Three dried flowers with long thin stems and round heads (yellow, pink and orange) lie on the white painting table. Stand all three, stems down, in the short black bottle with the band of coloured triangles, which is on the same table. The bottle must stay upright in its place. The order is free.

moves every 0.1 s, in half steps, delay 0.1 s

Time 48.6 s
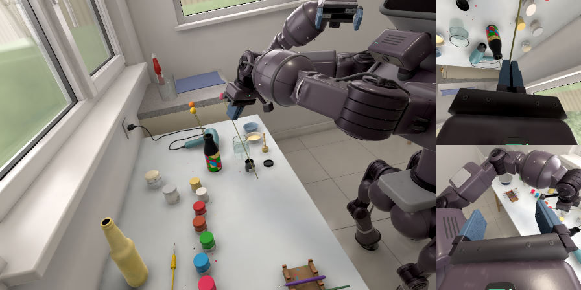C531 R583536452468529410406483528094e545578532 L496588440451586514427469439002e563558359

L464426544534484518500e497488522
L462430543534484518500
L462436543534484518500
L462438543532486521500
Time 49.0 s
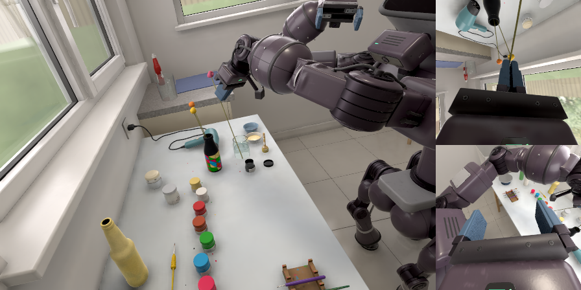C531 R584536451468529410406483528094e544578532 L489574449439574527438476425002e562556363

L462446543532486521500
L462454543532484521500
L461462541534484518500
L463468540534484518500
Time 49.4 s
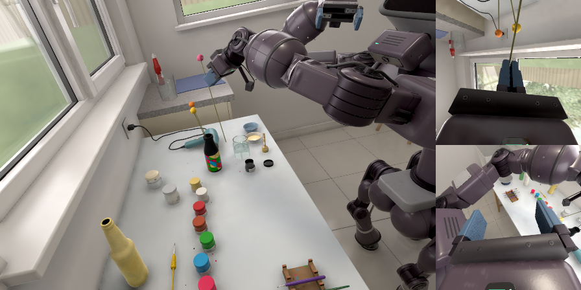C531 R584536451468529410406483528094e544578532 L481563457426558535449487415002e561556369

L462478538529486517500e493508534
L464486536524488515500
L469496532517494511500
L476504523510496505500
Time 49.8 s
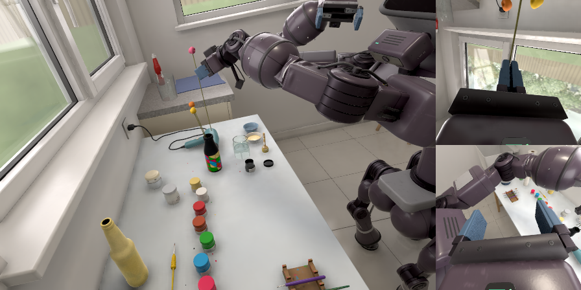C531 R584536452468529410406482528094e545578532 L474558465417542537458499409002e559557376

L485504512
hold
hold
hold
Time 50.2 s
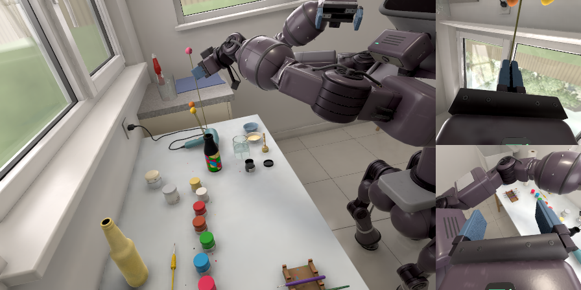C531 R584536452468529410406482528094e545578532 L472559468417540538459501409002e558559380

hold
hold
L500506500
L500514500
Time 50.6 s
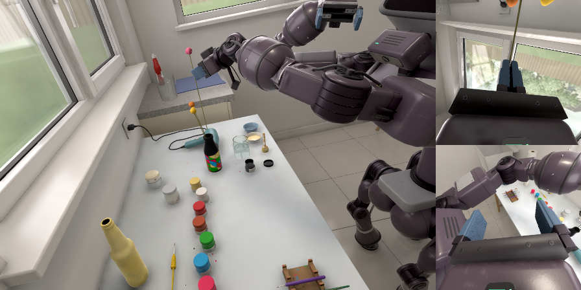C531 R584536452468529410406482528094e545578532 L472559467417540538459500409002e558559380

L496530501
L494542500
L496552501
L498558501e496522489
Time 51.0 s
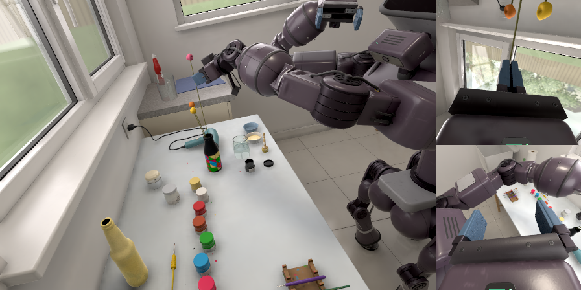C531 R584536452468529410406483528094e545578532 L471566468417540538459500409002e557562380

L498570501
L494582500499500498500
L489590499500500494500
L483590500501500489500
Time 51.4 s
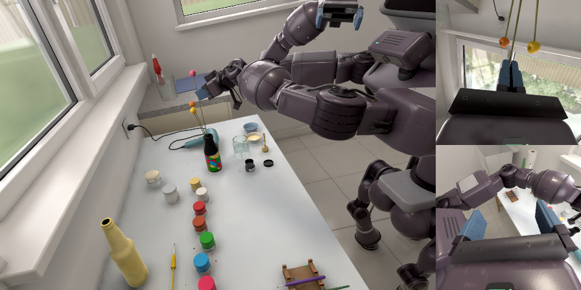C531 R584536451468529410406483528094e545578532 L470583468417542538459501409002e555571378

L483588500501500485500e493538511
L487588500499500485500e494534513
L494580502500500487500e496532508
L498570501499500492500e497532503
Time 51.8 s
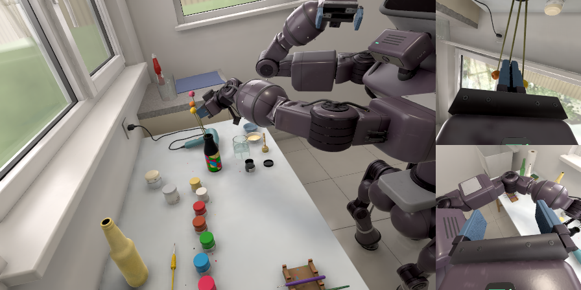C531 R584536452468529410406482528094e545578532 L467598468421548538459504409002e554577380

L500546500501500496500
L502526499499500498516
hold
hold
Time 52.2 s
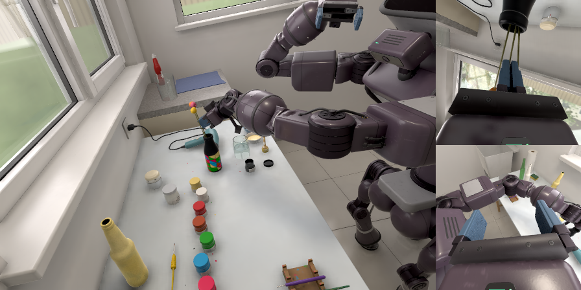C531 R584536452468529410406482528094e545578532 L467606467423551538459506409005e554582380

hold
L500500500
hold
hold
L511498494
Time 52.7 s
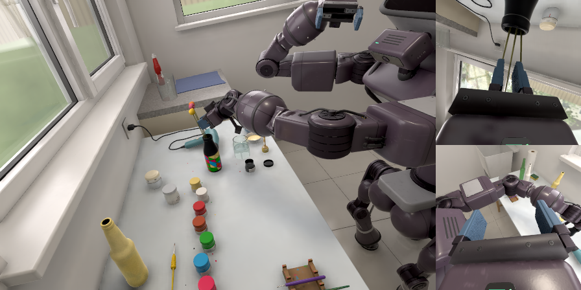C531 R584536452468529410406482528094e545578532 L467607468423551538459506409018e554582380

L525494487
L548486475
L567478467500500500540
L577472461500500500540e515476427
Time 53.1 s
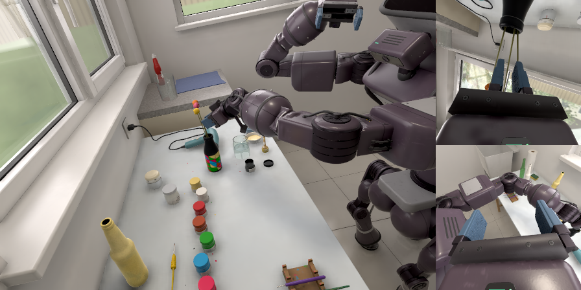C531 R584536452468529410406483528094e545578532 L474605464423551538459506409018e554581375

L579466460500500500540e518470430
L579460460500500500540e520468434
L576456463499500498540e522468440
L567456467499500498540
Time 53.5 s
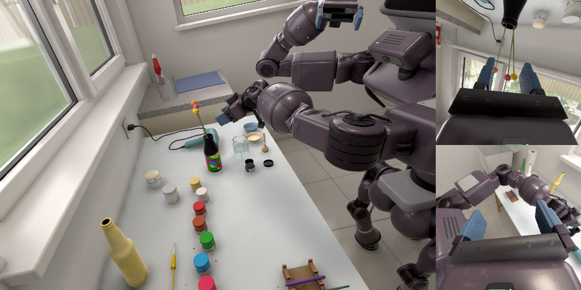C531 R584536452468529410406482528094e545578532 L490597457422550538459506409055e558576360

L558458472500500500531
L542468479
L525480487
hold
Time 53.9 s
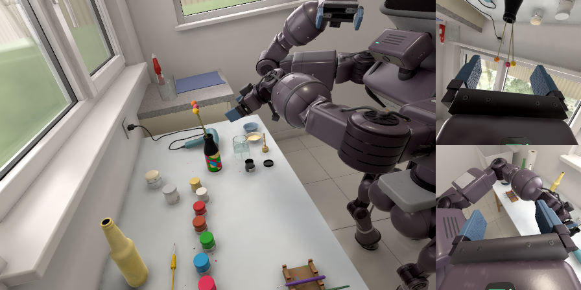C531 R584536451468529410406482528094e545578532 L500590451422550538459506409094e562571352

hold
L500500500
L500500500
hold
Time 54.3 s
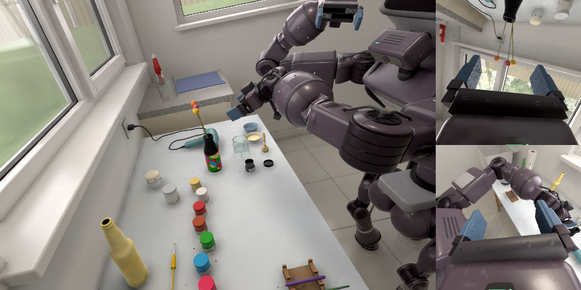C531 R584536451468529410406482528094e545578532 L501589451422550538459506409094e562570351

hold
hold
hold
hold
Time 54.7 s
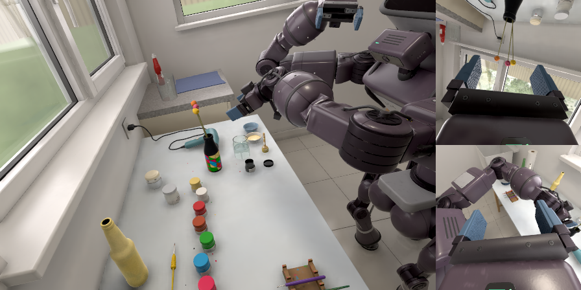C531 R584536452468529410406482528094e545578532 L501589451422550538459506409094e562570351

hold
hold
hold
hold
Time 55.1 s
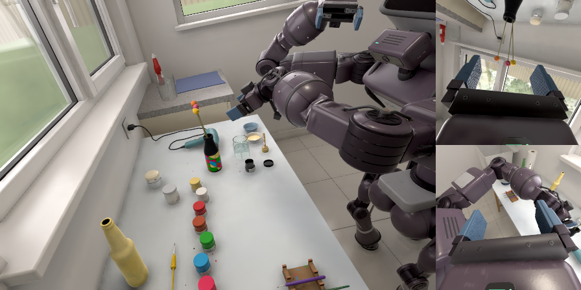C531 R584536452468529410406482528094e545578532 L501589451422550538459506409094e562570351

done
